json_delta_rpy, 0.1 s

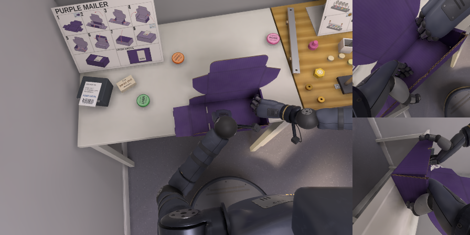R 493 -121 843, 72 -4 -70, 4 100 -2, 5, tips 14 37 123, 20 56 124, 4 57 125, -12 57 121, -28 59 109. L 408 44 845, -19 2 -98, -96 19 19, 61, tips 15 -7 124, 22 -82 126, 4 -84 125, -12 -86 122, -28 -89 109. Base. Camera 137 197 1772, 35 4 -94, -11 -99 -8

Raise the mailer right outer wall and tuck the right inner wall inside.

{"right": {"grip": 0.00}, "left": {"position": {"x": 0.0, "y": 0.1, "z": 0.3}, "rotation": {"roll": 0.2, "pitch": -0.2, "yaw": 0.0}, "grip": 0.65, "index": {"index_x": 0.2, "index_y": -1.4, "index_z": -0.4}}, "base": {"forward": 0.0, "left": 0.0, "turn_left": -0.1}}
